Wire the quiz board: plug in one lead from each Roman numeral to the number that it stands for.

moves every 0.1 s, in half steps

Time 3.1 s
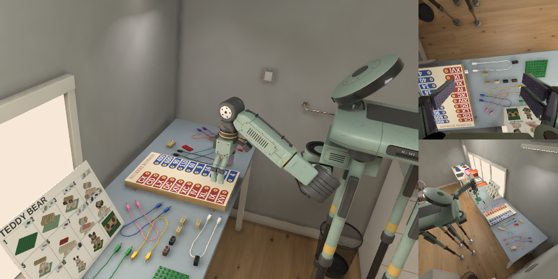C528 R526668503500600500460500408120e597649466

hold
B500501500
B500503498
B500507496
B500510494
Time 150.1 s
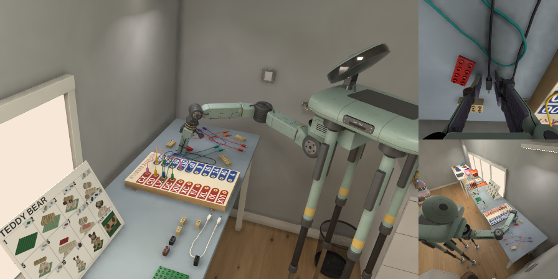C528 R481738663476597507473501404026e585678670

R500502500500500500474
hold
hold
hold
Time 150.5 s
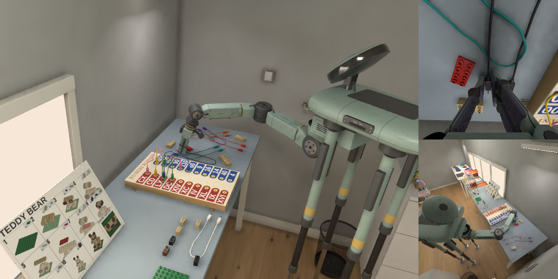C528 R481738663476597507473501404012e585678670

hold
hold
hold
hold
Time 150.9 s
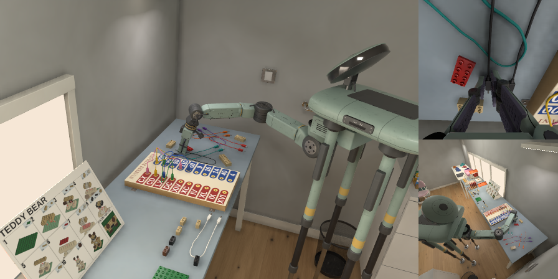C528 R481738663476597507473501404011e585678670

hold
hold
R500486500
R500470500
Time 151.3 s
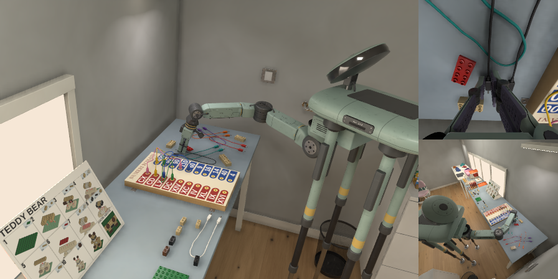C528 R481736663476597507473501404011e585677670

R500448500498502501500
R500430500496506499500
R503408501487512498500
R504398501480516496500
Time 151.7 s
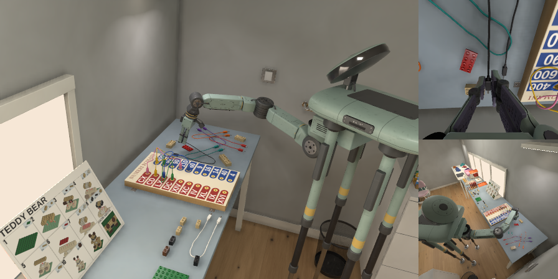C528 R481720663477597502467494406011e585671669

R508402504475522495500
R511412503473524494500
R514416504471526494500
R516420503473526494500
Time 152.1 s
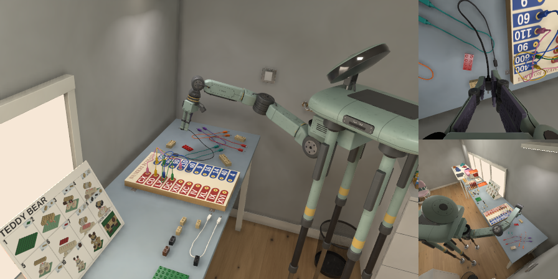C528 R484701664479597487451478416011e584664666

R518422503472526492500
R518422503470526492500
R520424502471526494500
R520424502471526494500
